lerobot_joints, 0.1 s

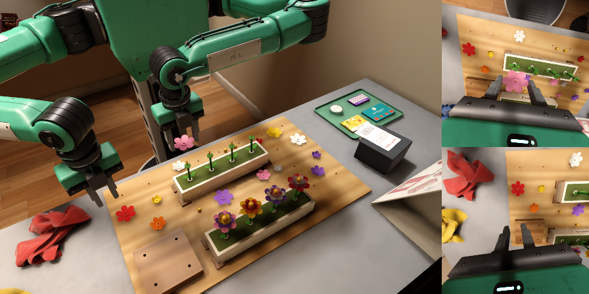R joints 95 60 -93 109 -87 90 -139, 548 -320 204, 0 0 -100, -15 99 0, 25. L joints 95 5 -92 97 95 -88 91, 484 -104 212, -1 0 -100, 1 100 0, 56. Torso joints 637. Base. Camera 1005 -261 709, -64 32 -70, 49 87 -5
{"right_j1.pos": 94.9, "right_j2.pos": 59.8, "right_j3.pos": -93.5, "right_j4.pos": 109.1, "right_j5.pos": -87.5, "right_j6.pos": 90.0, "right_j7.pos": -139.3, "right_grip.pos": 23, "left_j1.pos": 95.2, "left_j2.pos": 5.4, "left_j3.pos": -91.6, "left_j4.pos": 96.7, "left_j5.pos": 95.2, "left_j6.pos": -88.3, "left_j7.pos": 90.8, "left_grip.pos": 51, "t1.pos": 636.8, "forward.pos": 0.0, "left.pos": 0.0, "turn_left.pos": 0.0}

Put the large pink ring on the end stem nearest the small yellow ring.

{"right_j1.pos": 94.9, "right_j2.pos": 59.8, "right_j3.pos": -93.5, "right_j4.pos": 109.1, "right_j5.pos": -87.5, "right_j6.pos": 90.0, "right_j7.pos": -139.3, "right_grip.pos": 23, "left_j1.pos": 93.3, "left_j2.pos": 5.1, "left_j3.pos": -93.0, "left_j4.pos": 96.3, "left_j5.pos": 93.2, "left_j6.pos": -86.9, "left_j7.pos": 90.7, "left_grip.pos": 49, "t1.pos": 636.7, "forward.pos": -0.2, "left.pos": 0.1, "turn_left.pos": 0.0}
